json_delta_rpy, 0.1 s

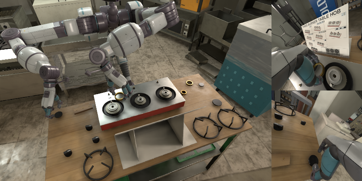R 585 -521 35, 1 -1 -100, 86 -50 1, 32, tips 24 22 136, 24 94 137, 8 54 93. L 706 -126 166, -2 0 -100, -67 -75 1, 53, tips 21 -19 153, 34 -92 154, 9 -92 154. Base. Camera 1336 -237 817, -68 22 -70, 33 94 -2

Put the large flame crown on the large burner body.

{"left": {"position": {"x": 2.5, "y": -13.3, "z": -10.0}, "rotation": {"roll": -0.1, "pitch": 0.1, "yaw": 0.3}, "grip": 0.32}}
